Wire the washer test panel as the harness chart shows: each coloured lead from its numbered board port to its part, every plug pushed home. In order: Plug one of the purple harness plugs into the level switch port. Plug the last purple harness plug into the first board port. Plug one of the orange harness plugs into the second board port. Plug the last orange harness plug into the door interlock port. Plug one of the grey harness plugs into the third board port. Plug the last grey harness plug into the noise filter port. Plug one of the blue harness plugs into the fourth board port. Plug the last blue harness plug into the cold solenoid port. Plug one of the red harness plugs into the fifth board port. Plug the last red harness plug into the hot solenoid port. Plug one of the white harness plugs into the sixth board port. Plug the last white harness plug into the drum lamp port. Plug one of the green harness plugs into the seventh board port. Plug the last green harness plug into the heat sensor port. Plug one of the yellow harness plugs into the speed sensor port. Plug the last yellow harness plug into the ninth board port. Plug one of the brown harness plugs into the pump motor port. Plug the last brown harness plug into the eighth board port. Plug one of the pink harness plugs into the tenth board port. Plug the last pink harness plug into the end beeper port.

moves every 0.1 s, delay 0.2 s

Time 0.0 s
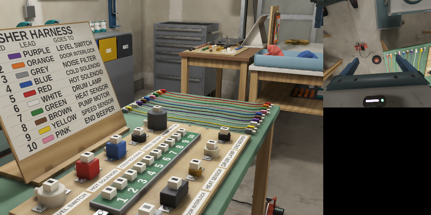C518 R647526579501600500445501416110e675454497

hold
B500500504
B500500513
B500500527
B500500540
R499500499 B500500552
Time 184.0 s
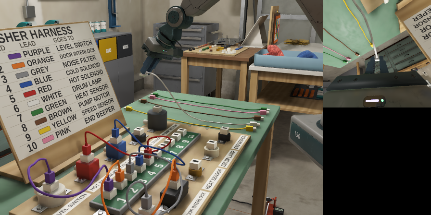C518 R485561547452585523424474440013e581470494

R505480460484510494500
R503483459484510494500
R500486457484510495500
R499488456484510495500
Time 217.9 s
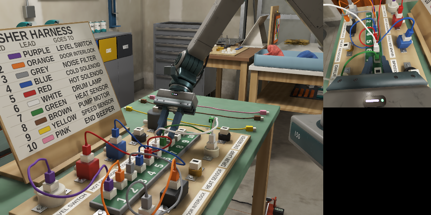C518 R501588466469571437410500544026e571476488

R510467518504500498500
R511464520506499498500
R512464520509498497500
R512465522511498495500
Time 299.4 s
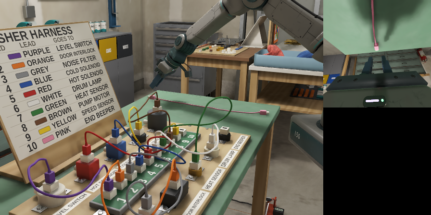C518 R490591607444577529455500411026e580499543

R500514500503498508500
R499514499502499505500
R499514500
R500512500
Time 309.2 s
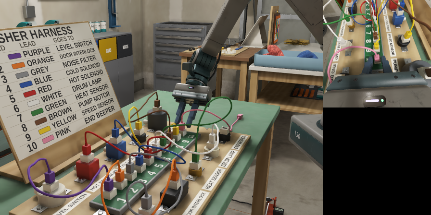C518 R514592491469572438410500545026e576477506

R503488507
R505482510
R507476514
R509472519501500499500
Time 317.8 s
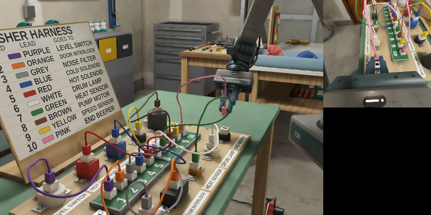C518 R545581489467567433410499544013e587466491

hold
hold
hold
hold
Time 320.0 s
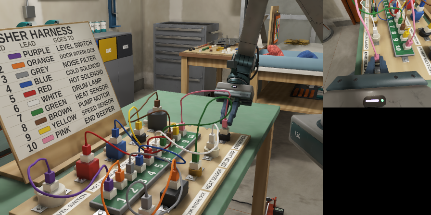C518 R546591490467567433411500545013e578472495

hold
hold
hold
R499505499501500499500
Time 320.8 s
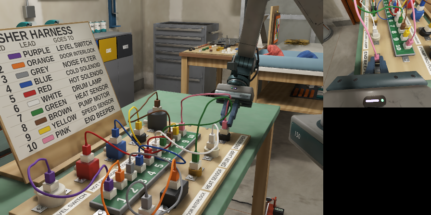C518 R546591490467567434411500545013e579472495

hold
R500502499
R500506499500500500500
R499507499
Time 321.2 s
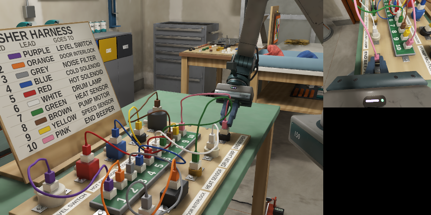C518 R546591490467567434411501545013e578472495

hold
R500504500501500499500
R500502500
hold
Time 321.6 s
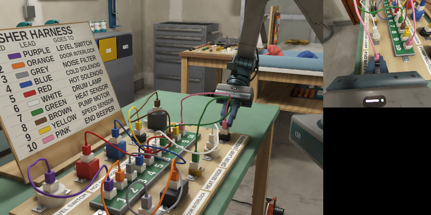C518 R546591490467566433410500545013e578472495

R500502500500500500513
R500502500500500500500
hold
hold
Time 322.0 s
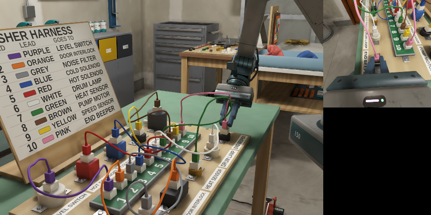C518 R546591490467566433410500545026e578472495

R501499500
R501497502
R502494504
R503489507
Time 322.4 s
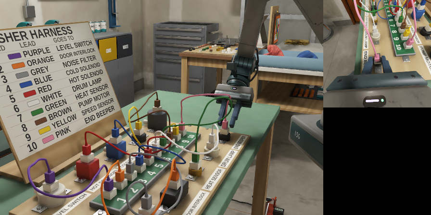C518 R546591490467567433411500545026e578472495

R505484510
R507476515501500500500
R509470518
R512464520503500500500
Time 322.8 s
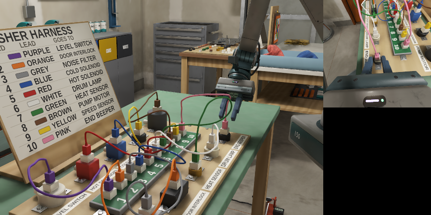C518 R548584494467567434411500545026e585467495

R513461522506501499524
R514459524509501498500
R515458527511501498500
R514460531513500496500
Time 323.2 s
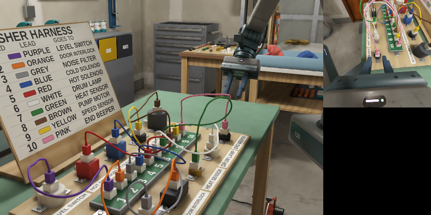C518 R554568504467573440411498546050e604459491

R513462536514500494500
R510465541514500492500
R508468545514500491500
R507472545513500491500
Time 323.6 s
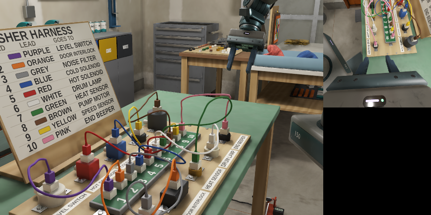C518 R559551519473586456411495546050e623455487

R506477543512500491500
R505482536510500492500
R503485528508499493500
R503490519505499495500
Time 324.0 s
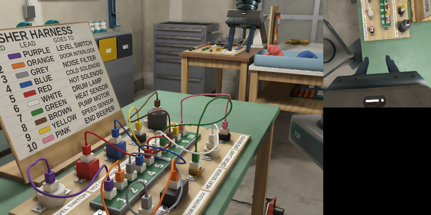C518 R562541537484595472411498545050e622455488

R502494512503500497500
hold
R500499501
hold
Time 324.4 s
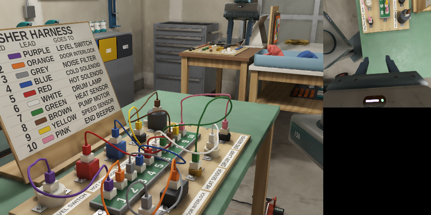C518 R563538542489597477411500545050e620455489

hold
hold
R500500500
hold
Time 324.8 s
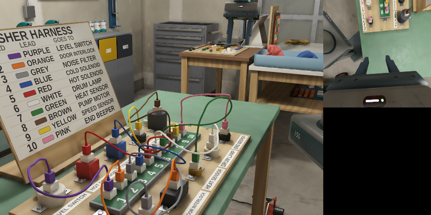C518 R563538542489597477411500545050e620455488

hold
hold
hold
hold
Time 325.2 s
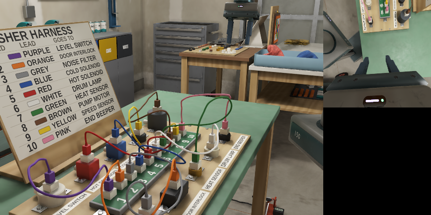C518 R563538542489597477411500545050e620455489

done
